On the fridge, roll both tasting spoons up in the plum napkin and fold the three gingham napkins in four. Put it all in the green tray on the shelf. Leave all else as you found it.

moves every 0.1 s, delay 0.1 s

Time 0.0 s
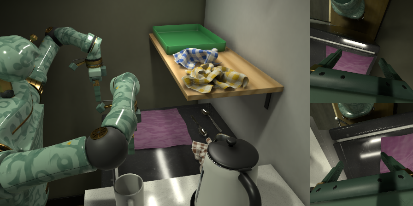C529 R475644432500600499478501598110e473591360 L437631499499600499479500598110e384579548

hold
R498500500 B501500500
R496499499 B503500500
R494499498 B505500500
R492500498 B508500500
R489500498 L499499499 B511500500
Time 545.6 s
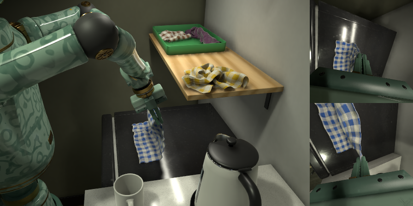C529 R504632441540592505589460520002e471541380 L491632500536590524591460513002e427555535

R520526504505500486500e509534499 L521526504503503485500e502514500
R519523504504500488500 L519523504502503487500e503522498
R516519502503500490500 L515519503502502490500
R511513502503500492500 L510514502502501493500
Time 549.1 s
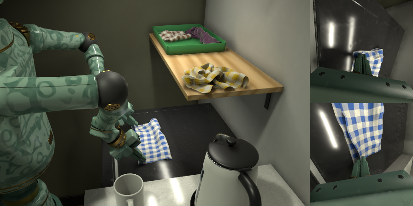C529 R486669439560579513577439517002e472570388 L475670498557578527579440506007e423583537

R501497500 L500498500500500500500
hold
L500499500
hold
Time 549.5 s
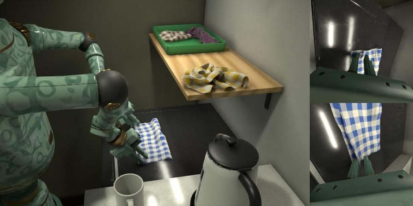C529 R487668439560579513577439517016e472570388 L476669498557578526579439506016e423582537

hold
R500499500
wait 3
R491497493e499494503 L489497503
R484492486500500500505e499484504 L480492506500500501505e484498513
R485480483499500504500e503472494 L480480506500499504500
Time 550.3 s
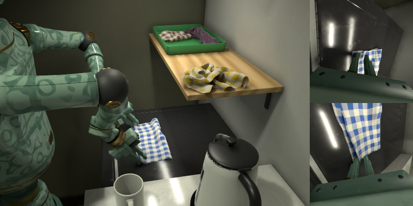C529 R484667436560579513577439517021e472566389 L472667499557578526580440506020e420582539

R492471483498500508504e506465482 L487471503500498508506
R498466483498501511500 L494468500500498511500
R500467485498501511500 L497471498501500511505
R500470488500503510500 L499475498501503510500
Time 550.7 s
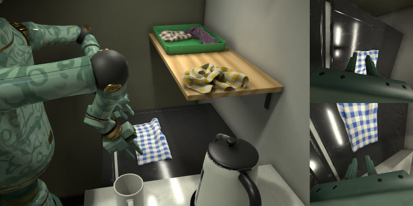C529 R482654429549586511585450517025e474552379 L468655500546584528587451507031e419573542

R501475489501505508500 L500480497501507508504
R502479489502507506500 L503483496501510507500
R502481489502508506503 L505485495502513507504
R502483489502510505500 L506486495503515506500
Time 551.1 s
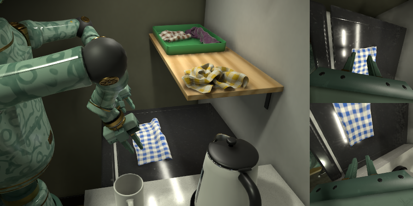C529 R482645424541591509591458508027e474545369 L469648498540589523592460494039e419566543

R502485490503511505500 L506488494503516506504
R502485490503511505500 L507489493503517506500
R503485490503511504500 L508491493503518505505
R503485490503512503500 L508493492504518504500
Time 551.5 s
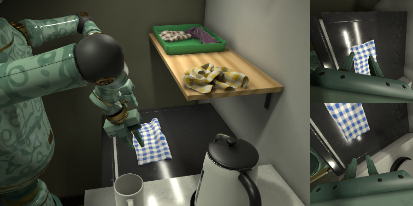C529 R483639420536593507593464492028e474541361 L472644496538591518590469470048e420562542

R502484490504512503503 L508494492504517504504
R502482489504511504500 L508496492504516504500
R503481488504511504504 L508498492505515503503
R503481489505511503500 L508499491505514502500
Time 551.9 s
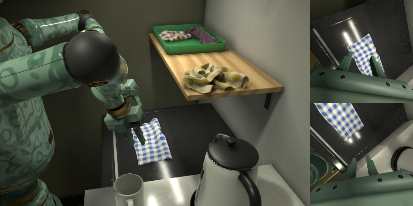C529 R484631416533594506592470474028e473538353 L476642492537592515582476447055e422560540

R503480489506511503506e493490478 L509500489506515501504
R503479489506511503500e492489477 L510500487506515501500
R504478488506512502500e492492476 L511501485507516501503
R504477488507513502500 L512501484507516500500
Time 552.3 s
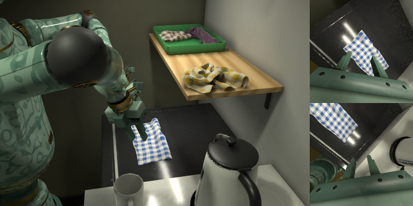C529 R486623411530595509587476457034e469534343 L480642487538591514568483429062e428560535

R504478488507513502503 L512502484507516500504
R504477488507513501500 L512502484507515500500
R504477488507513501500 L511502484507515500504
R505475487507513500500 L510503484506514499500
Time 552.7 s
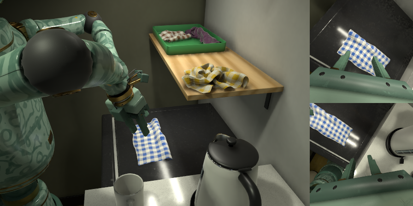C529 R488613406531594514577483439037e465533332 L485644481541590515550491414070e433560529

R505474487507513500503 L510503485505513499503
R505474488507512500500 L509503488504512499500
R506473488507512499500 L508504490504511499500
R508472487507512498500 L507506491503509499500
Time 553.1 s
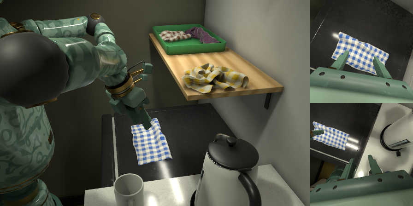C529 R490602401534592517565490425040e459531322 L489645475545588513534497406073e437562525

R509471487507513498500e485494483 L506507492502508499500
R511470487507513497500e484492484 L505508493502507498500
R512469488507513496500e486495486 L505510494502507498503
R511470489507512496500e487497486 L504511495501505499500
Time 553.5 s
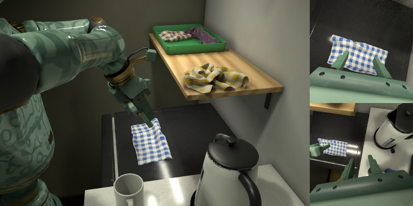C529 R494590396542589520550496413040e453529315 L492649472548587511523499403076e438565522

R511473490506510496500 L503510496501504499500
R509479492504508497500 L502507497501503499500
R506486495503506498500 L501505499
R502493498 L500503500500501500500
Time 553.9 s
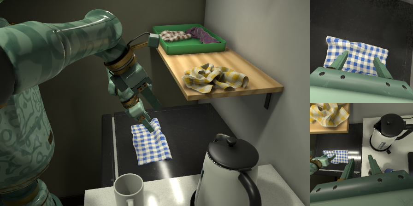C529 R498581392548585520538500408040e449529312 L493652471549587510519500402076e439567521

R501497499500501499500
hold
R499500500
L500500500
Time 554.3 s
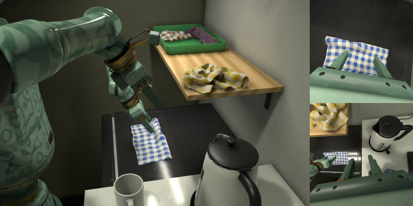C529 R498581392549585520538500407040e449528312 L493653471549587509518500402076e439568521

L500505501
L500511501
L500517502
L500522502
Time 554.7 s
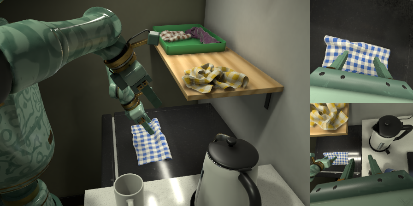C529 R498581392549585520538500407040e449528312 L493657471549587510519500402076e439570521

L500524501
L499524500
L499522500e501513494
L500518500e501510495
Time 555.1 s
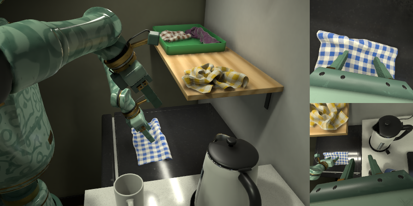C529 R498581392549585520538500407040e449528312 L493667472549587510519500402076e439577519

L500513500e500508497
L499510500e500507498
hold
hold
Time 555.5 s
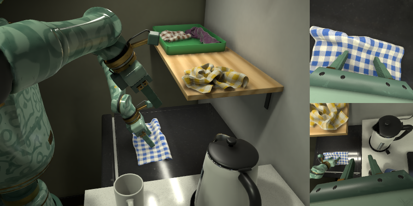C529 R498581392549585520538500407040e449529312 L493671472549586510519500402076e439580517

hold
L500502500500500500492
hold
hold
hold
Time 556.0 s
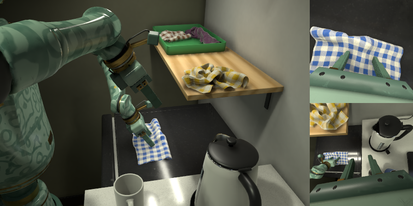C529 R498581392549585520538500407040e449529312 L493671472550586510518500402068e439580517

L499502500500500501492
hold
hold
L500502500500500500492
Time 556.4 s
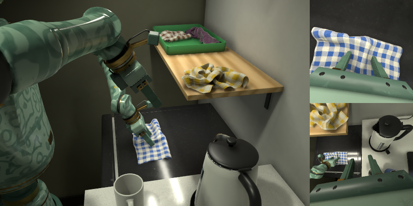C529 R498581392549585520538500407040e449529312 L493671472549586510518500402060e439580517

hold
hold
L500502500499500501492
hold
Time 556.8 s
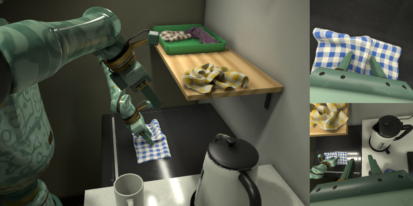C529 R498581392549585520538500407040e449529312 L493671472550586509518500402044e439580517

hold
hold
L499502501500500500491
hold
hold
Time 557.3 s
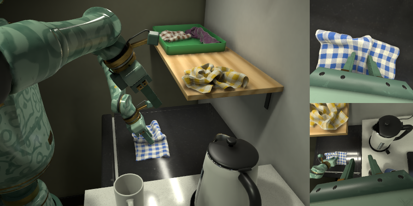C529 R498581392549585520538500407040e449529312 L493671472550586509518500402035e439580518

hold
L500502500500499500492
hold
L500502500500500501500
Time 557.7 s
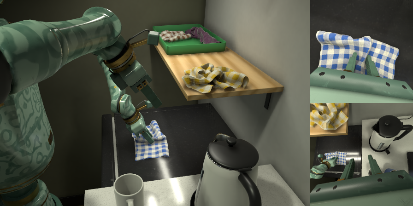C529 R498581392549585520538500407040e449529312 L493671472550586510519500402028e439580517

hold
L500502500500500500493
hold
hold
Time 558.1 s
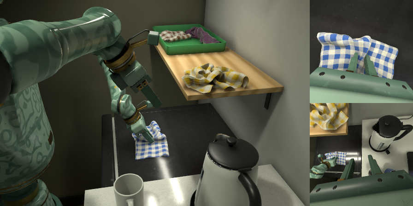C529 R498581392549585520538500407040e449529312 L493671472550586510519500402021e439580517

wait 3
L499502500499500501493
hold
L500501500
hold
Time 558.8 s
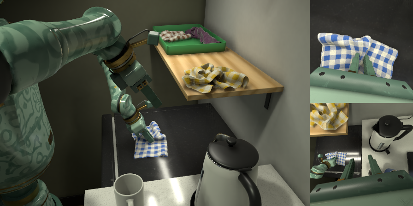C529 R498581392549585520538500407040e449529312 L493671472549586509519500402015e439580518

L500501500500500500494
hold
hold
hold
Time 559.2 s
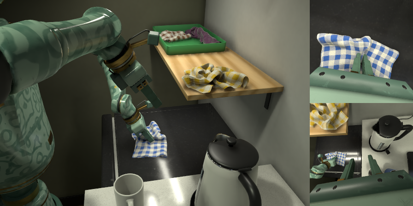C529 R498581392549585520538500407040e449529312 L493671472550586509519500402008e439580517

L499501501500500500495
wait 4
L500501500
hold
hold
L499495500
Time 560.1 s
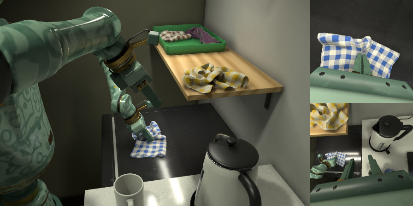C529 R498581392549585520538500407040e449529312 L493671472550586509518500402003e439580518

L499489500
L499481500
L498477500
L499474501
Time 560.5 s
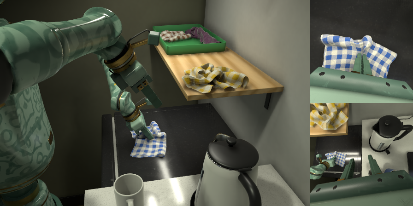C529 R498581392549585520538500407040e449529312 L493666472550586509518500402003e439575520

L499474500
L500475500
L500475500
L500474500
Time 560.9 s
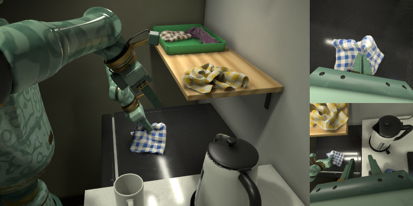C529 R498581392549585520538500407040e449529312 L493655472550586509519499402003e439568522

L499475500
L499475500
L499475500
L500477500
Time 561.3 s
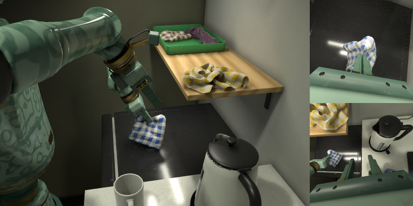C529 R498581392549585520538500407040e449529312 L493645472550586509518500402003e438561524

L500481500
L500485500
L499489500
L499495500
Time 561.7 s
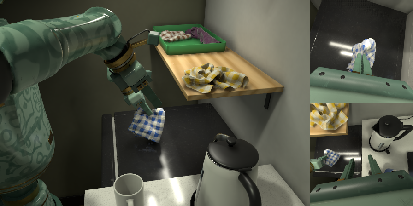C529 R498581392549585520538500407040e449529312 L493637472550586509518500402003e437557524

L500498500
hold
hold
hold
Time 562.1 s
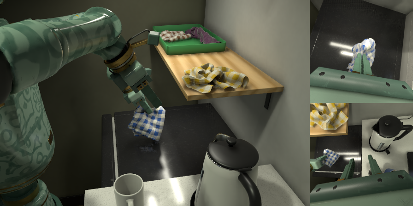C529 R498581392549585520538500407040e449529312 L493637472550586509518500402003e437556524

hold
hold
hold
hold
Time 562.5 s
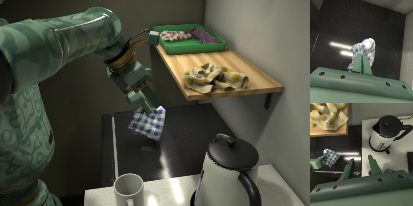C529 R498581392549585520538500407040e449529312 L493637472550586509519500402003e437557524

hold
hold
L501500496497502500500
L502500492494504499500
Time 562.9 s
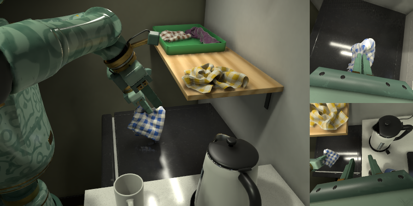C529 R498581392549585520538500407040e449529312 L493637472550586509518499402003e437557525

L503500491491506498500
L503501490488507497500
L503502492487507497500
L502504496487507497500
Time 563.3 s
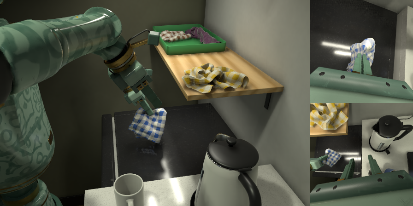C529 R498581392549585520538500407040e449529312 L494637468552585492510485402003e433561530

L501509504488508497500
L499514511488508498500
L497517516490506498500
L496519519493504498500
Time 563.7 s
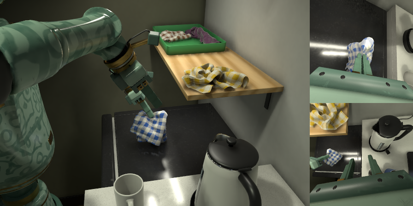C529 R498581392549585520538500407040e449529312 L495642470552581472499468405003e425567538

L495520520495503499500
L495520520496502499500
L495519519
L495520519499501500500
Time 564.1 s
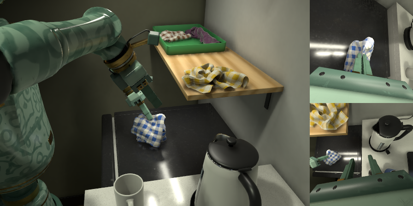C529 R498581392549585520538500407040e449529312 L493650478552577465495461408003e419572542

L496520519
L496521519
L496522518
L496522516
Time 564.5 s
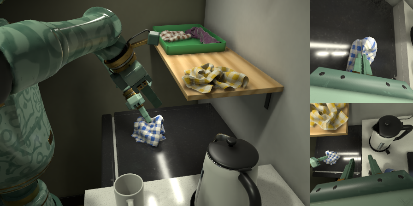C529 R498581392549585520538500407040e449529312 L491659486552577464494461408003e417574543

L496521514
L497518511
L498514507
L499510504
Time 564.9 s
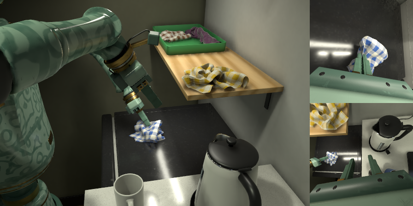C529 R498581392549585520538500407040e449529312 L490667491552577464494461408003e417578543

L499505502
L499502501
hold
hold
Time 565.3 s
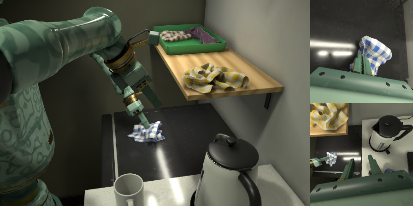C529 R498581392549585520538500407040e449529312 L490669492552577464494461408003e417578542

hold
hold
hold
L499498497500500500513
L499496495
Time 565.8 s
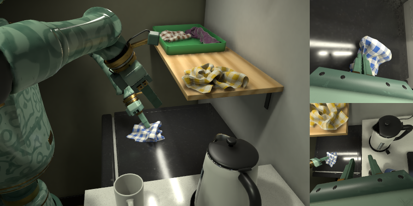C529 R498581392549585520538500407040e449529312 L490669492552577464494461408004e417578542

L500497496
L500498498
L500499499
hold
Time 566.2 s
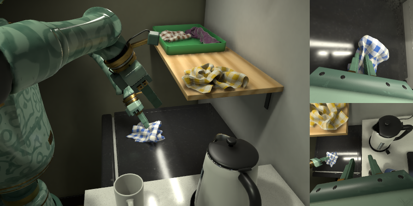C529 R498581392549585520538500407040e449529312 L490668491552577464494461408016e417579543

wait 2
R496509505500498500497
R492519511500497501493
R488530517499495501500
R485536521499494502495
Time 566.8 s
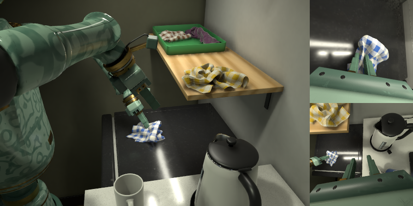C529 R496586395548585521540500408033e452530315 L490668491552577464494461408016e417579543

R484539524499493502500
R484537526500492501496e520508523
R485536528500491500500
R486535529500491500497
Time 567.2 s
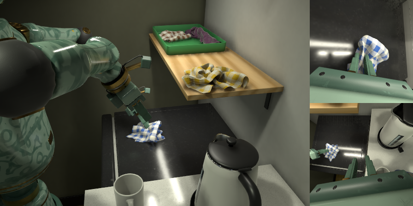C529 R490602405543587525550500413024e461534324 L490668491552577464494461408016e417578542

R488535531500491500500
R488533532501490500496
R488532534501489499500
R488531535501489499497e516518536
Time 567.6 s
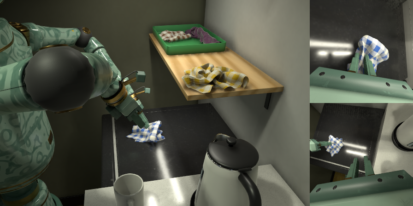C529 R485616419539587531561500421017e470541337 L490668491552577464494461408016e417579542

R488530537501489499500
R488529537501489499496
R488530538501489499500
R489530538501489499500
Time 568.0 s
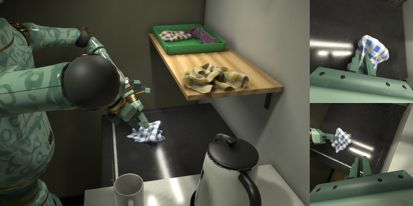C529 R480629434535586538573500432009e476550352 L490668491552577464494461408016e417579542

R489529537501489499500e505524533
R489529537501489499500e502523534
R489529536501490499500e500524532
R489529536501491499497e497527534
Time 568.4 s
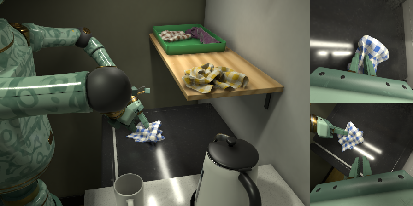C529 R476642450529585544583500444009e477561367 L490668491552577464494461408016e417578542

R489530536501491499500e495527533
R490528536501491499495e493525532
R491525533501492499500e492522528
R492522528501494500500e491520524
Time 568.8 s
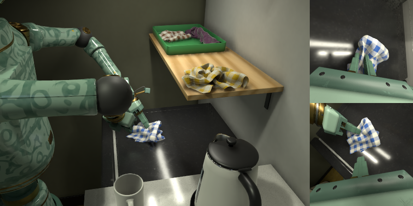C529 R471654465524584548589500455000e474571380 L490668491552577464494461408016e417579543

R494516521501495500500
R496511515
R499505507500498499500
hold
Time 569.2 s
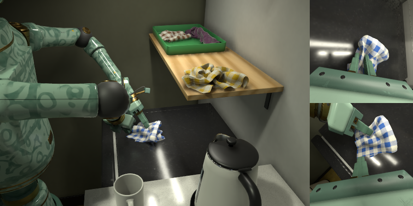C529 R468661474521584550592501461000e472576386 L490668491552577464494461408016e417579542

R501499500500500500500
hold
hold
R500504507
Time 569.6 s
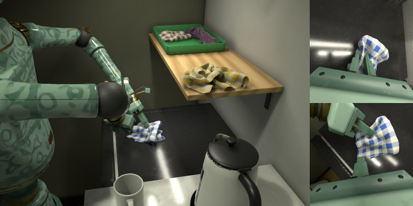C529 R469661474521584550592500461000e472576386 L490668491552577464494461408016e417578542

R500509514
R500513515
R500514511
R500517506
